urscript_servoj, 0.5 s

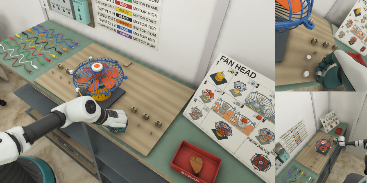R joints -23 62 88 28 -41 60, 350 -623 29, 0 -1 -100, 77 -64 0, 5, tips 15 33 124, 23 54 125, 6 52 125, -10 42 57, -22 42 51. Torso joints 450. Base. Camera -34 -890 731, 62 29 -72, 44 -90 1
servoj([-0.3969, 1.0859, 1.5334, 0.4858, -0.7158, 1.0400])
rq_move(242)
set_thumb([0.015, 0.033, 0.124])
set_index([0.023, 0.054, 0.125])
set_middle([0.006, 0.052, 0.125])
set_ring([-0.010, 0.042, 0.057])
set_little([-0.022, 0.042, 0.051])
set_torso([0.450])
set_base([0.000, 0.000, 0.0000])

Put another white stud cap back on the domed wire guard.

servoj([-0.2403, 1.1425, 1.6662, 0.5156, -1.0680, 1.1294])
rq_move(255)
set_thumb([0.016, 0.044, 0.121])
set_index([0.022, 0.048, 0.123])
set_middle([0.006, 0.047, 0.122])
set_ring([-0.010, 0.042, 0.056])
set_base([0.000, 0.000, -0.0002])
